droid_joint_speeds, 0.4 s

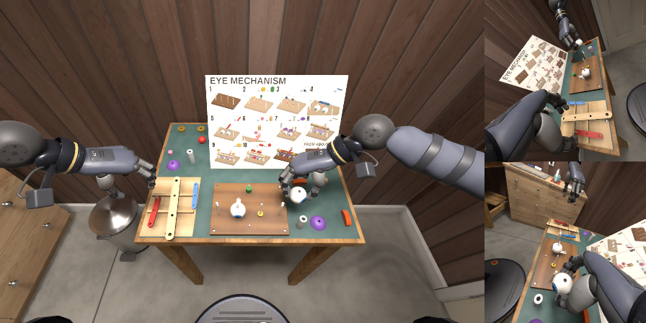R joints 59 58 -71 114 100 -60 -23, 405 -144 980, -25 6 -97, 29 96 -1, 36, tips 15 20 124, 24 72 125, 6 71 125, -10 41 57, -22 42 51. L joints 71 86 -79 130 96 -49 -20, 387 251 1033, 0 0 -100, -50 87 0, 52, tips 15 -13 125, 24 -80 125, 6 -81 126, -10 -40 66, -21 -39 60. Torso joints 768. Base. Head 0 52. Camera 125 0 1472, 61 0 -79, 0 -100 0

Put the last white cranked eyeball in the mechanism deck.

[-0.16, -0.28, 0.04, 0.57, -1.52, 0.06, 2.27, 0.77, 0.000, 0.000, 0.000, 0.000, 0.000, 0.000, 0.000, 0.000, 0.000, 0.000, 0.000, 0.000, 0.000, 0.000, 0.000, 0.00, 0.00, 0.00, 0.00, 0.00, 0.00, 0.00, 0.46, 0.000, 0.000, 0.000, 0.000, 0.000, 0.000, 0.000, 0.000, 0.000, 0.000, 0.000, 0.000, 0.000, 0.000, 0.000, 0.000, 0.000, 0.000, 0.000, 0.00, 0.00]
